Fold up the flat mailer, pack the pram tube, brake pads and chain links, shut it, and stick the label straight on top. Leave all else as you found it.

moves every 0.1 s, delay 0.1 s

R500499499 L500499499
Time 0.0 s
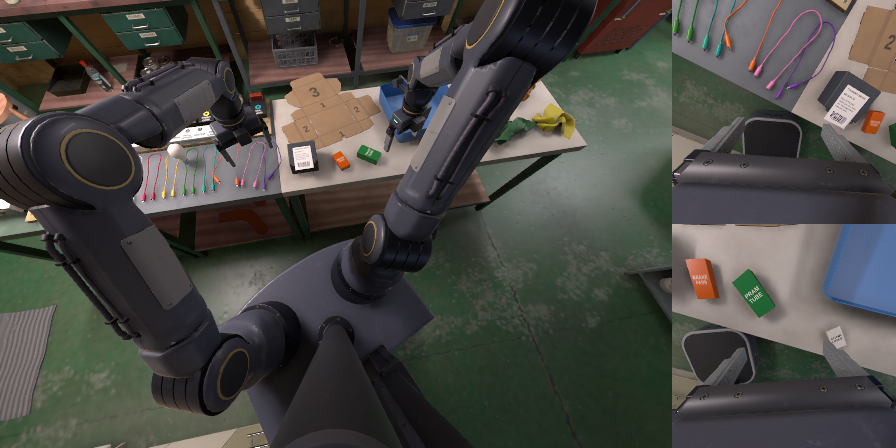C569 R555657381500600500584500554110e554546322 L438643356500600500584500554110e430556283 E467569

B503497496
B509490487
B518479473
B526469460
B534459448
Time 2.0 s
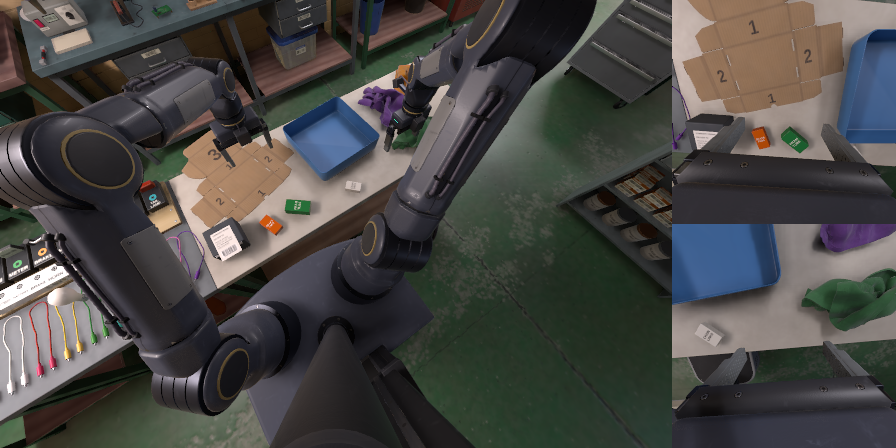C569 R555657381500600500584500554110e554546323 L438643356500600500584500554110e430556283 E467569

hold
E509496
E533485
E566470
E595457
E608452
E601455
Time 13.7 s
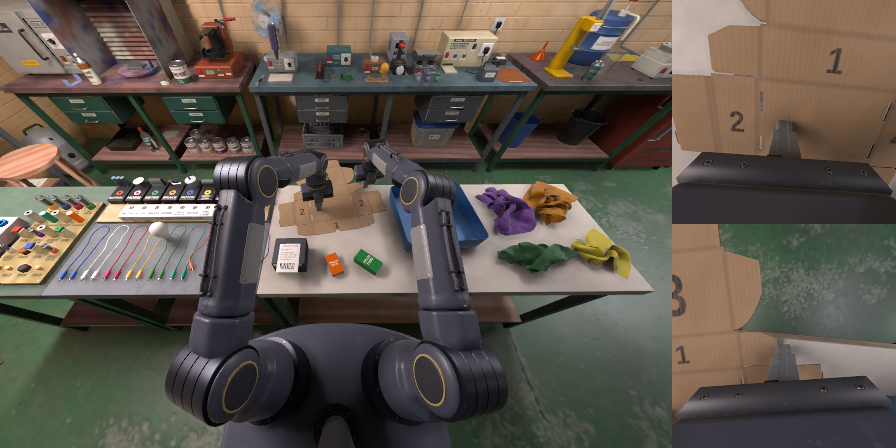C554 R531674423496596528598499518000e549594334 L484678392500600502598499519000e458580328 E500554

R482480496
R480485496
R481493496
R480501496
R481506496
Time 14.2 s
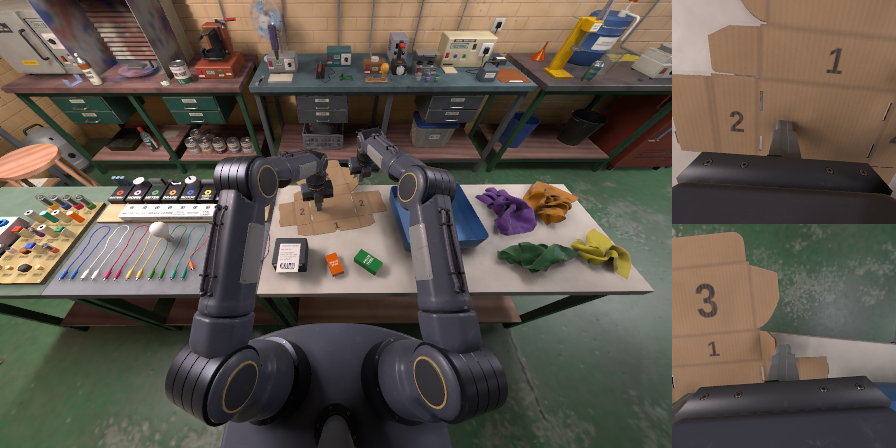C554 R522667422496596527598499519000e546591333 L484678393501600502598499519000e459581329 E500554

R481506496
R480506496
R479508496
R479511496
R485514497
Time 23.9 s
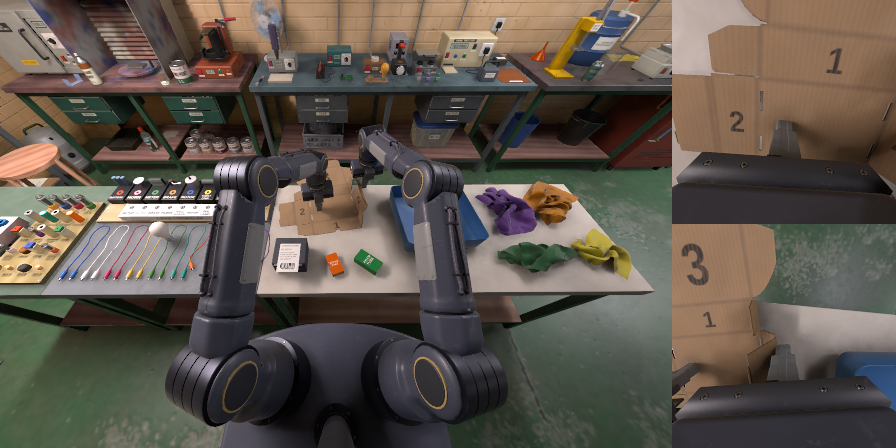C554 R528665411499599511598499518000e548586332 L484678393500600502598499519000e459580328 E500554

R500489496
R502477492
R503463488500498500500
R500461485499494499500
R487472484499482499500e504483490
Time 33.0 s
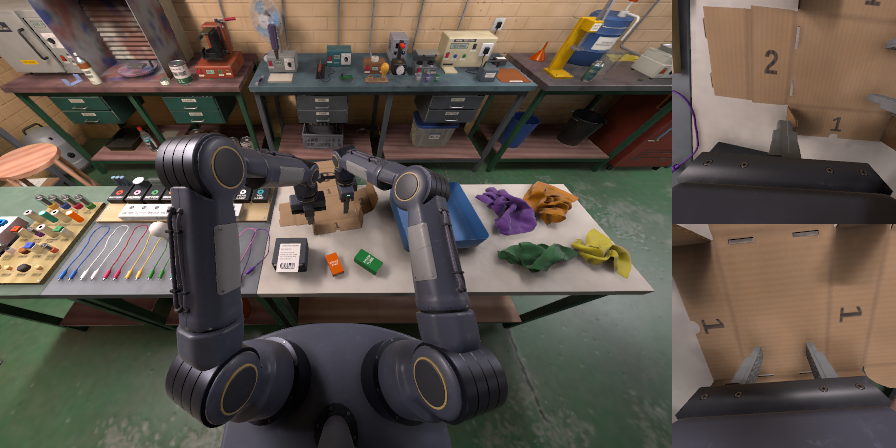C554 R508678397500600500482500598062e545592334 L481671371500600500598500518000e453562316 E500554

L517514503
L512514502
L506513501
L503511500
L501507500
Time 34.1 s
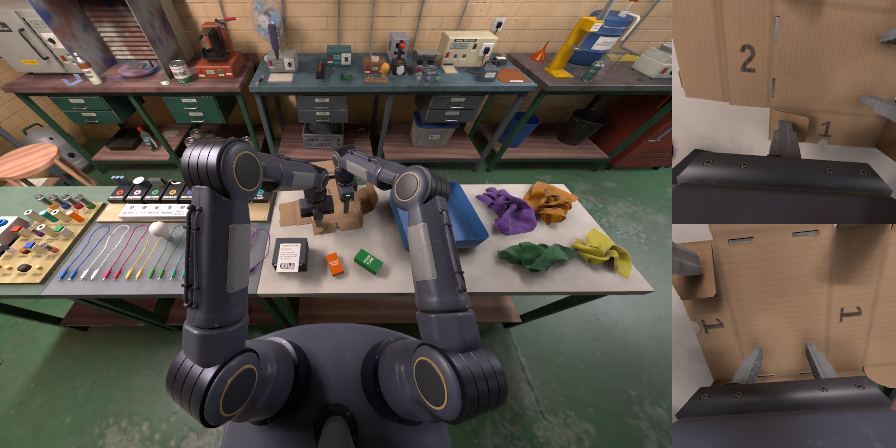C554 R508678397500600500482500598062e545592334 L483673371500600500598500518000e454563317 E500554

L458491504
L453499511
L446505516
L445507517
L446508516
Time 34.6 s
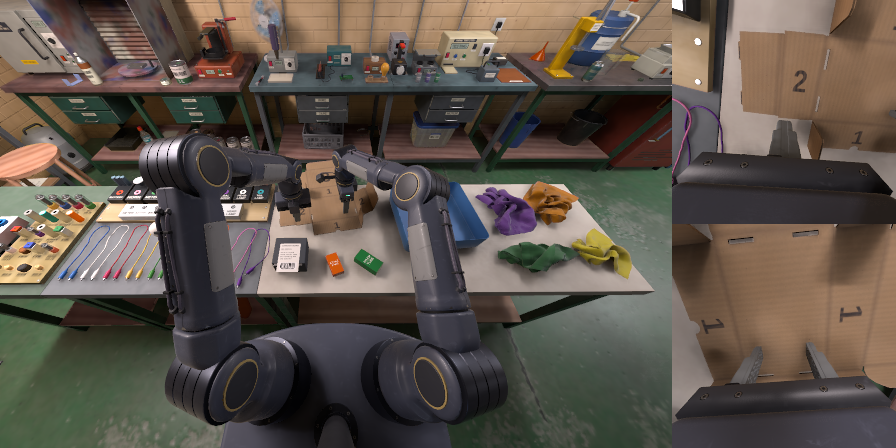C554 R508678397500600500482500598062e545592334 L457671376500600500598500518000e441564317 E500554

L453508515
L466511513
L482513511
L495512507
L500510503
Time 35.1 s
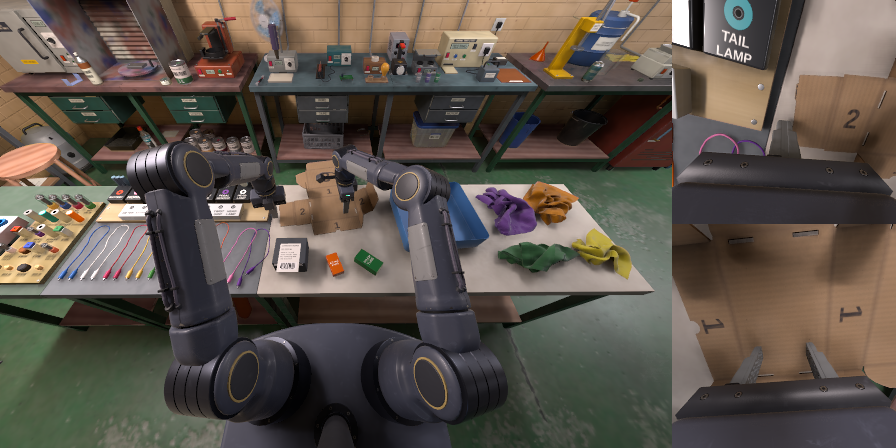C554 R508678397500600500482500598062e545592334 L442677382500600500598500518000e435570321 E500554

L504506501
L506503500
L507501501
L508500501
L507497501
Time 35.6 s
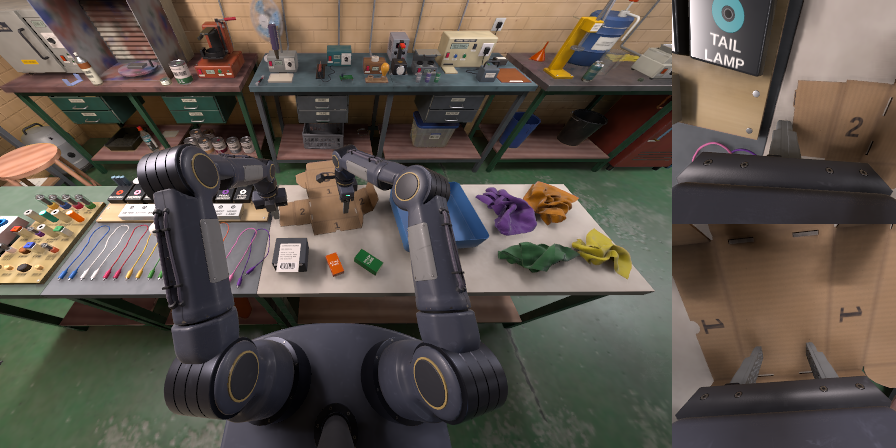C554 R509678397500600500482500598062e545592334 L444679383500600500598500518000e436572322 E500554

L506493500
L507486501
L510480501
L515477502
L520478503
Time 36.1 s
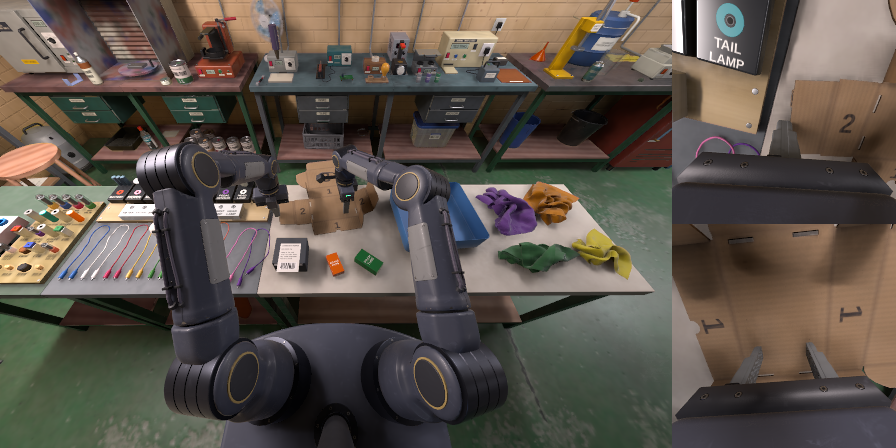C554 R509678397500600500482500598062e546592334 L445673383499600500598502519000e438568320 E500554

L522484503
L521492503
L522501503
L524508504
L525509504
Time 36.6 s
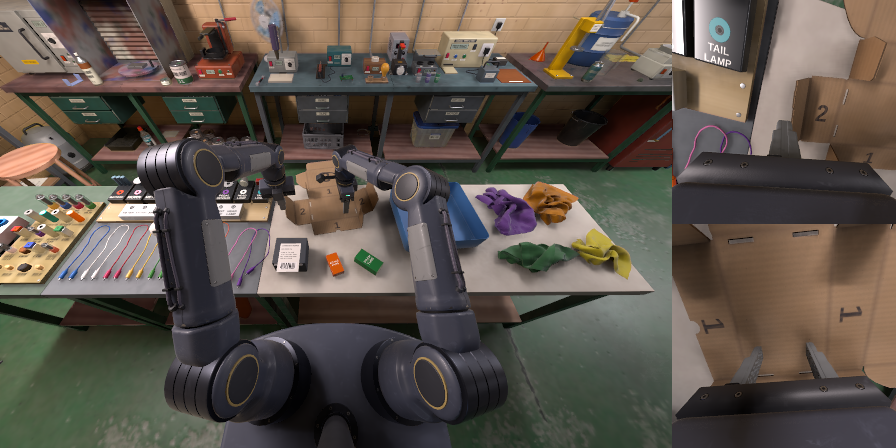C554 R508678397500600500482500598062e545592334 L455668385499600500598501518000e442568320 E500554

L523508503
L512512501
L500519499
L490523497
L489522497
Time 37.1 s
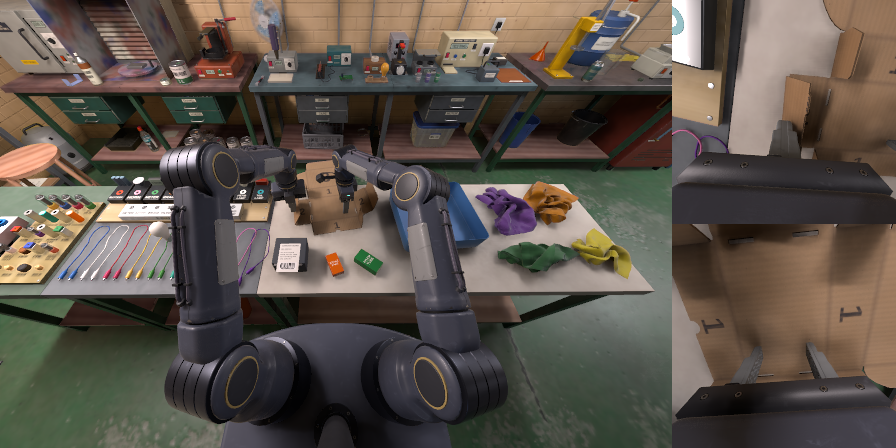C554 R508678397500600500482500598062e545592334 L459675386500600500598500518000e444571323 E500554

L496515498
L505508500
L507498501
L507493501
L509483501
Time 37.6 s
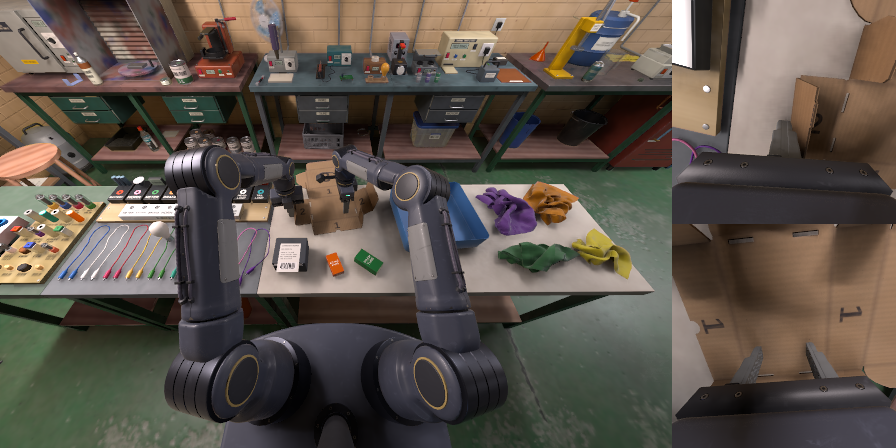C554 R509678397500600500482500598062e546592334 L458678385499600500598501518000e444573324 E500554

L513474502
L522469504
L528471505
L523481504
L512494502
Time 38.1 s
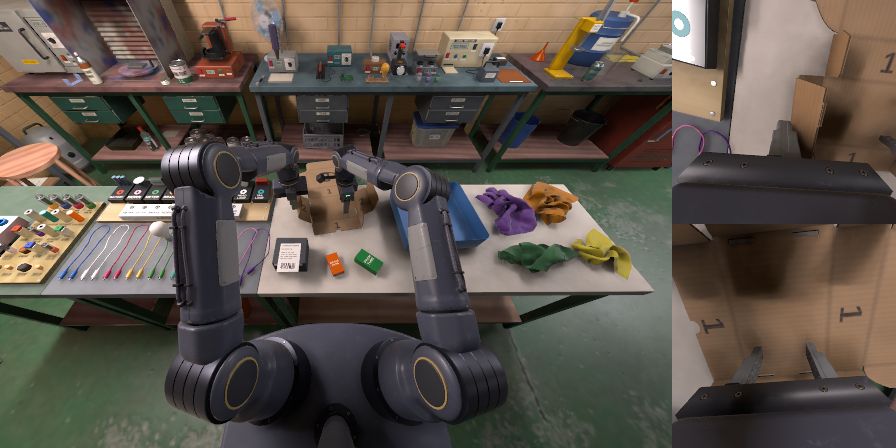C554 R509678397500600500482500598062e545592334 L465665387499600500598501518000e448568321 E500554

hold
hold
hold
L500500489
L498500477
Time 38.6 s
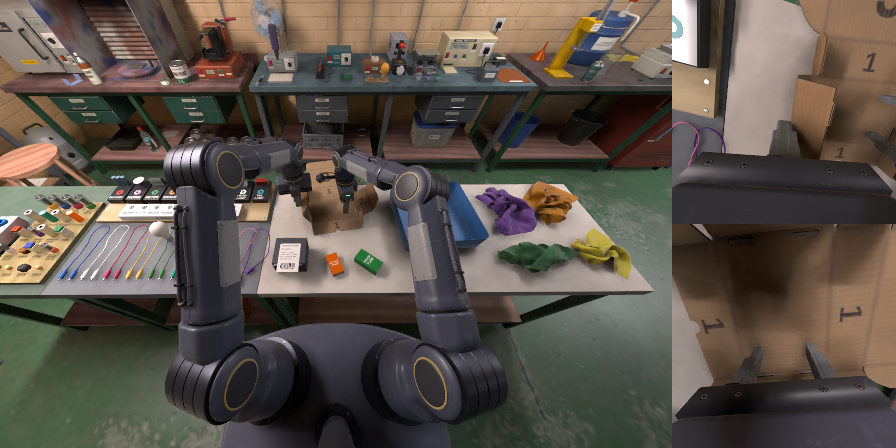C554 R508678397500600500482500598062e545592334 L466665387499600500598501518000e447568321 E500554

L495499463
L496498457
L506501454
L520506458
L530510463e511490491
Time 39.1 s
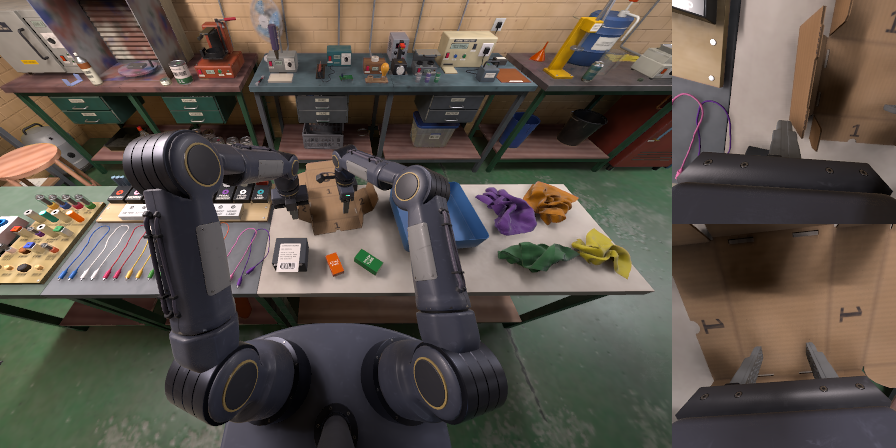C554 R508678397500600500481500598062e545592334 L466666368500600500598500518000e446556310 E500554

L533510471500499500500e514495495
L530508481
L523505493
L515504502
L508504506
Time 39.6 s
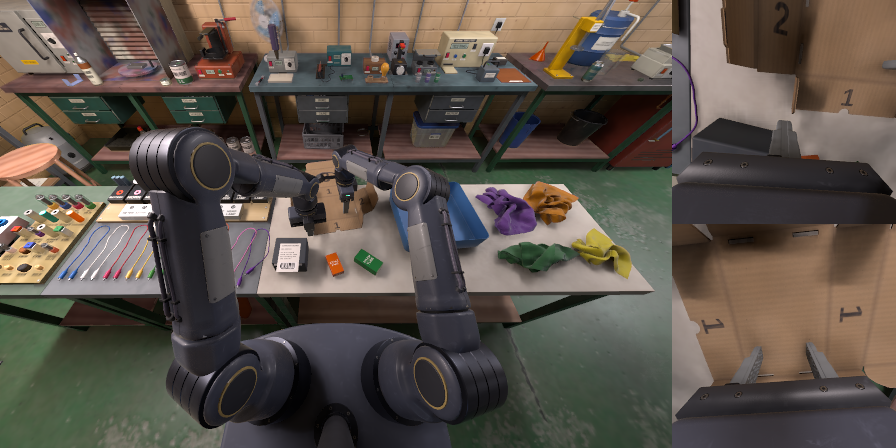C554 R508678397500600500481500598062e545592334 L480670358500600501598500519000e453556310 E500554

L502504509
L499501510
L498493513
L497486515
L496484519
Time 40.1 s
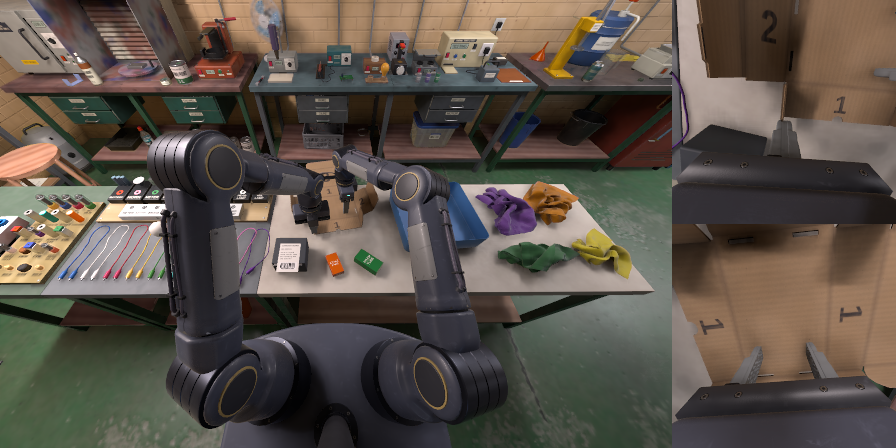C554 R508678397500600500481500598062e545592334 L481669362500600500598500519000e453558312 E500554

L495487522
L495491524
L495495524
L495500524
L495504524
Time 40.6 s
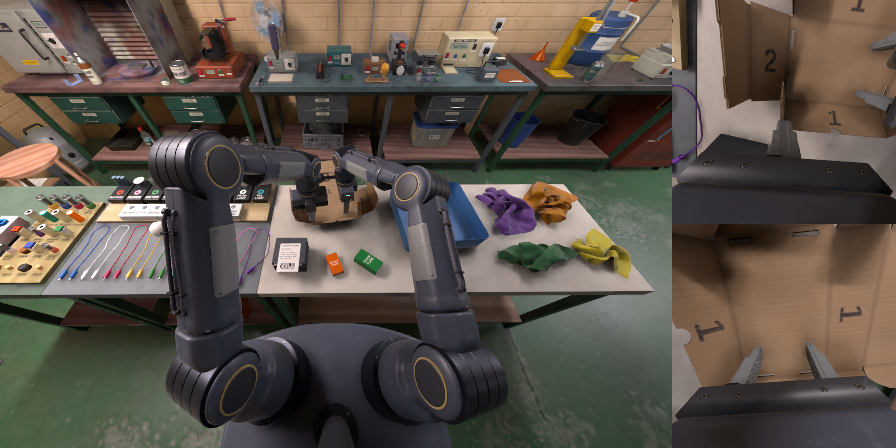C554 R508678397500600500482500598062e545592334 L479663372500600500598500519000e452561315 E500554

L495507522
L496509518
L497509511
L498508505
L499507502
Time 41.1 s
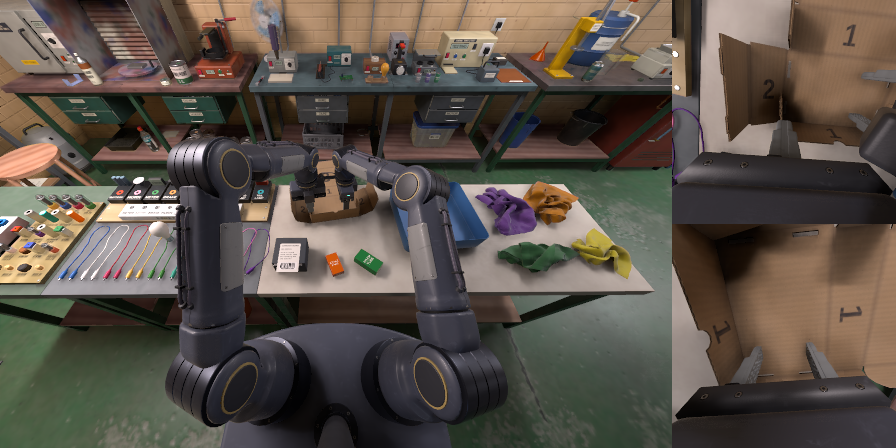C554 R508678397500600500482500598062e545592334 L478665381500600500598500519000e452566319 E500554

hold
hold
hold
R501506496500500500482
R501493497
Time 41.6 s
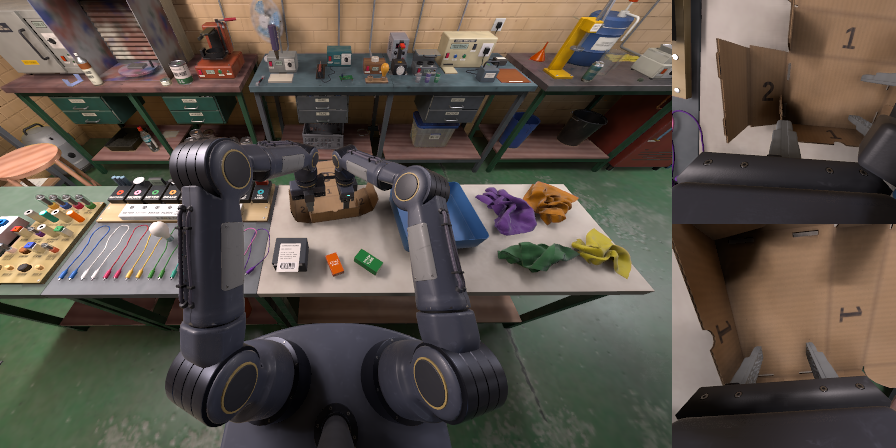C554 R508678397500600500482500598062e545592334 L477665382500600500598500519000e452566319 E500554

R500474498
R499456498501499500500
R498454490
R498463478
R498478465
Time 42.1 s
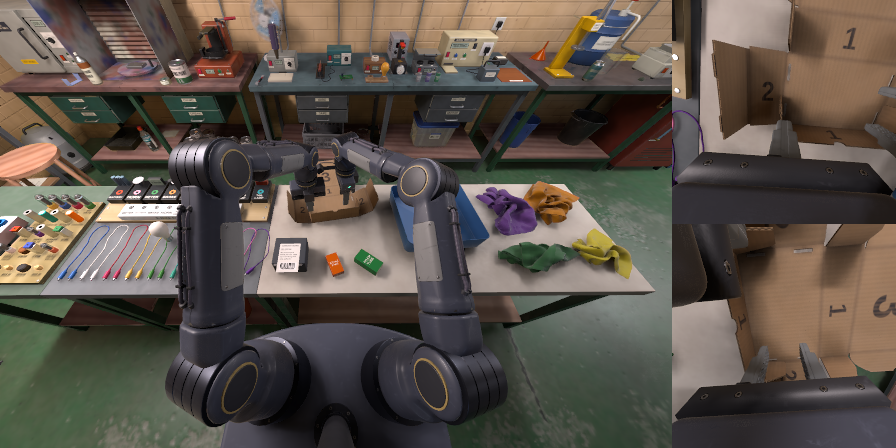C554 R508663394500600501481500598044e548580328 L477665381500600500598500519000e452566319 E500554

R497491458500500500486
R498512469
R499529486
R501534498
R500527500
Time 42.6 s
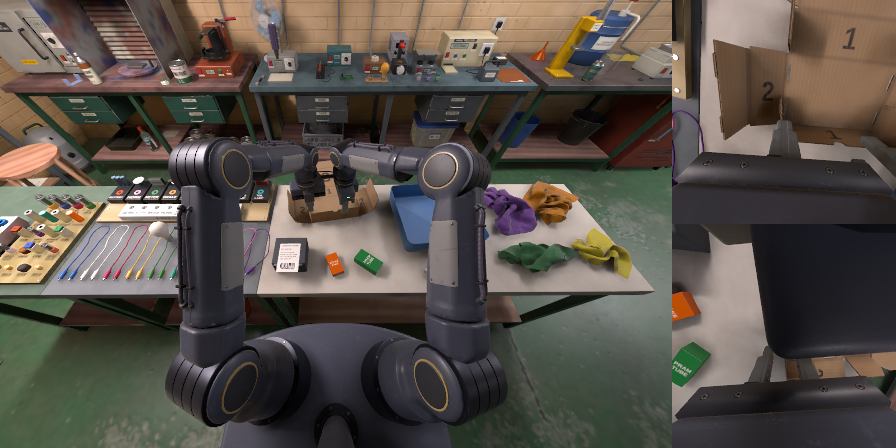C554 R507668381500600500481500598030e551575325 L477665381500600500598500519000e452566319 E500554

R499515500
hold
hold
R500499500500500500470
hold
hold
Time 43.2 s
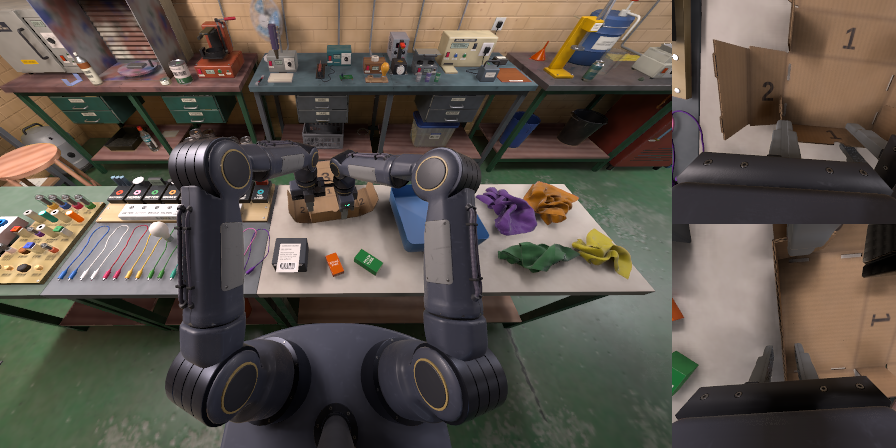C554 R507672381500600500481500598030e550576326 L477665381500600500598500519000e452566319 E500554

hold
hold
hold
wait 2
L500499499
hold
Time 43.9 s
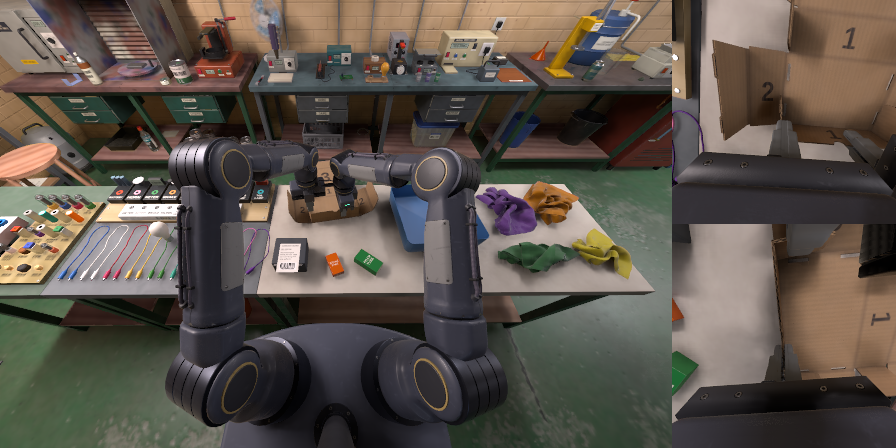C554 R507672381500600500481500598002e550576326 L477665381500600500598500519000e452565318 E500554

hold
L500500499
hold
R501501498 L500500499500500500540
R501505497 L500500499500500500540
R502509496 L500499500500501500540
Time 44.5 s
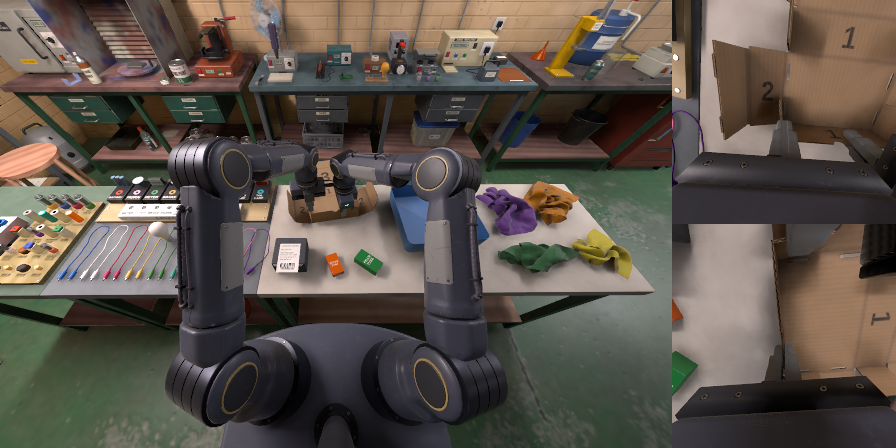C554 R507672381500600501481499598002e550576326 L478665381500600500598500519002e452565318 E500554

L498497503501506500540
L497495508501512501540
L495495516501523502540
L495497522501533503528
L493498527502538503500
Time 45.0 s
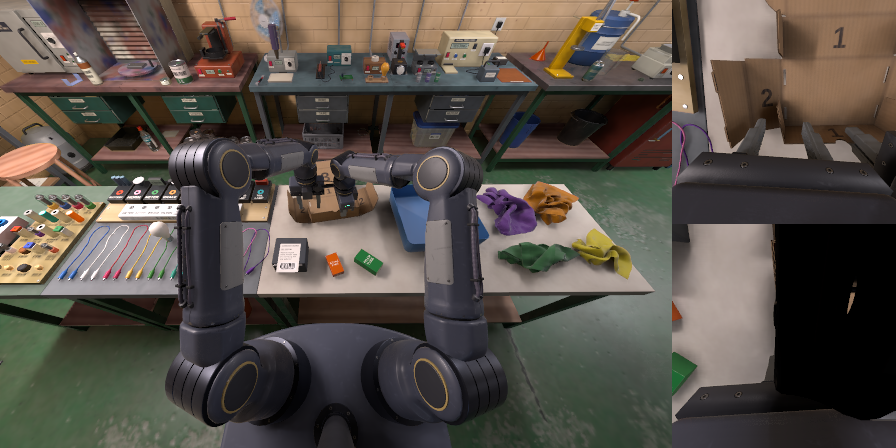C554 R507672381500600502481498598002e550576326 L476663386498600502600502496067e451569321 E500554

L493498527502538503500
L493498527502539502500
L494498527502540503500
L494498527502539503500
L494498527502539503500
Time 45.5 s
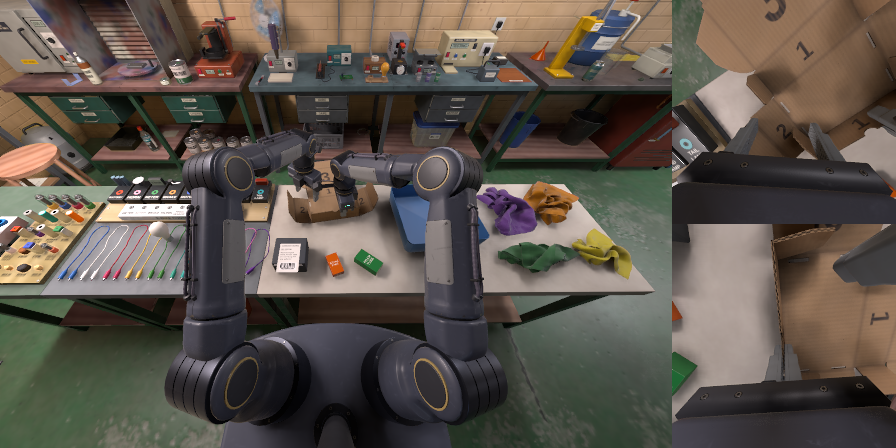C554 R507672381500600502481498598002e551576326 L473662400496600506575507434073e449578327 E500554

L493498528502540503500
L495501525502537502500
L497511518501529502500
L497522510500519501500
L500527503
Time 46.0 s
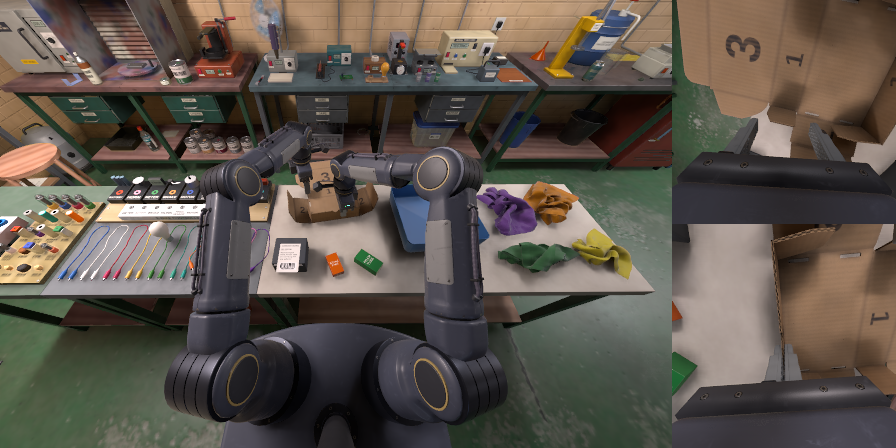C554 R507672381500600502481498598002e551576326 L470666412498599510521510403073e449590333 E500554

L500525500500503500500
L501514499
hold
hold
L501499493497499499500
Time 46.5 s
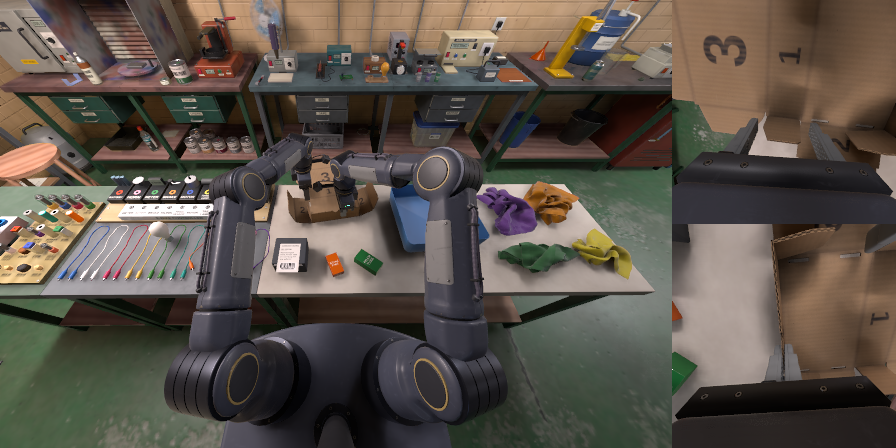C554 R507672381500600502481498598002e551576326 L470673412498599510518510402073e449593334 E500554

L501497487495499499500
L502490484494500499500
L503482485494500499500
L505481482495500499500
L505483479
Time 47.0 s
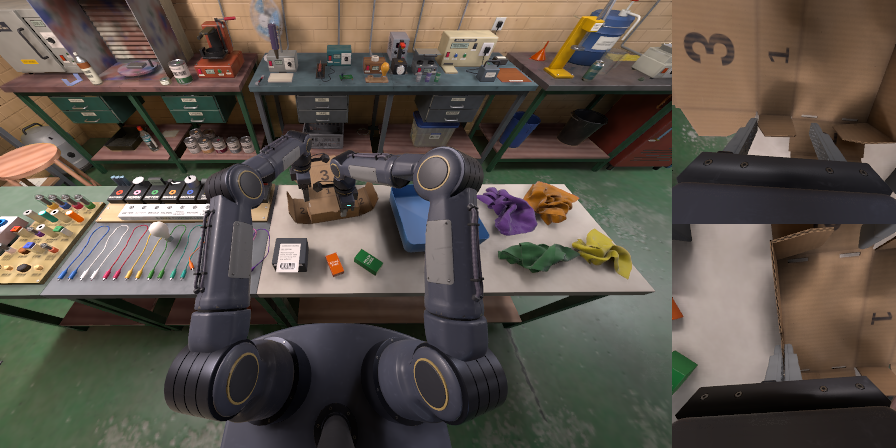C554 R507672380500600501479499598002e551576326 L471668406499600502520502402075e447589332 E500554

L506488475
L508494472
L508501470
L508505470
L507510474
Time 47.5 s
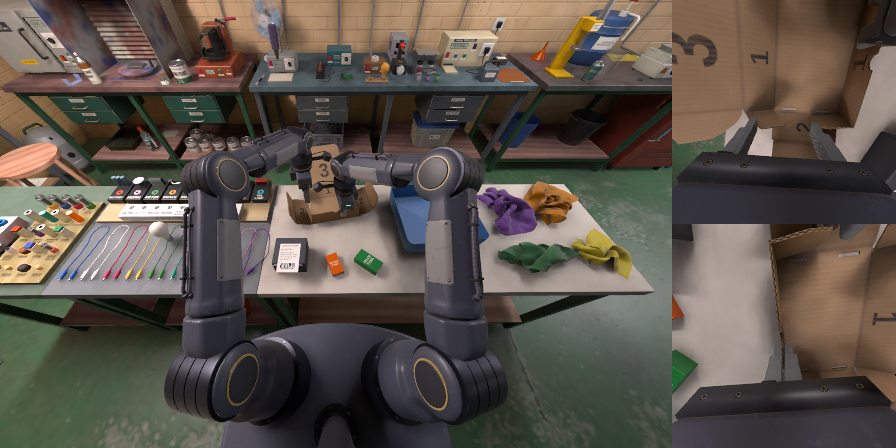C554 R507672381500600501479499598002e551576326 L473662396499600504520504402074e444576326 E500554

L507513477
L505514484
L503513489
hold
hold
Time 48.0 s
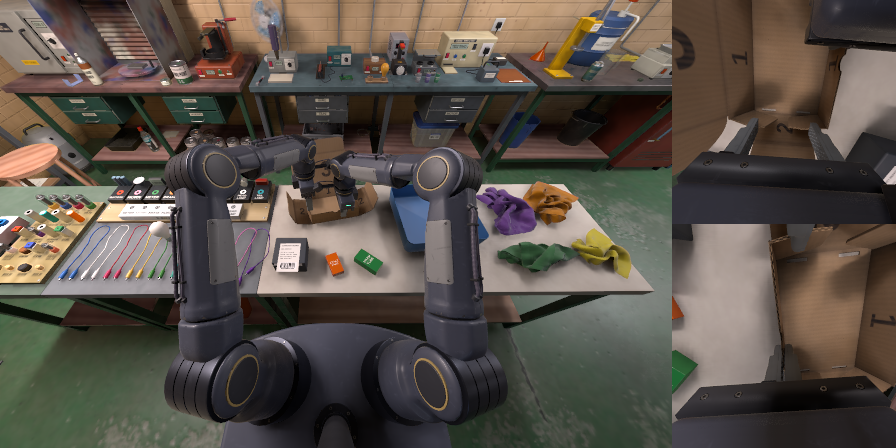C554 R507672381500600502479498598002e551576327 L475663390499600504520504402072e443573324 E500554

hold
L500515493496500499500
L501518488496499499500
L500521485496498500500
L499522487496498500500
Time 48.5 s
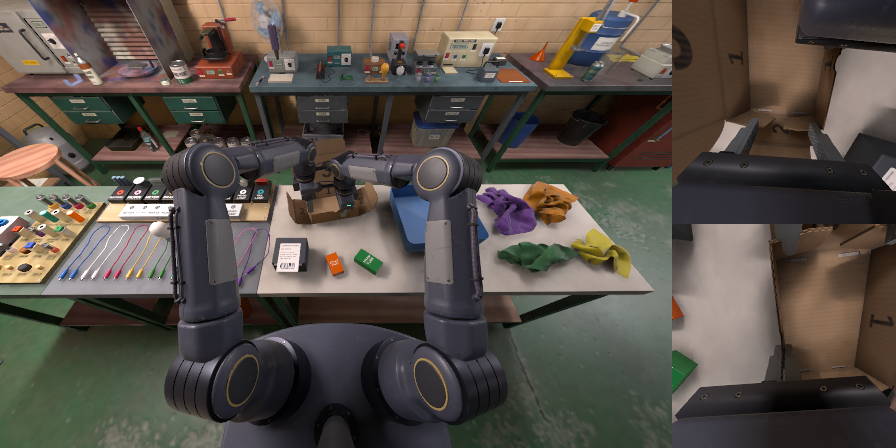C554 R507672381500600502479498598002e551576327 L476664388500600504521504402071e443572324 E500554

L499521487
hold
hold
hold
L500521490491500499490
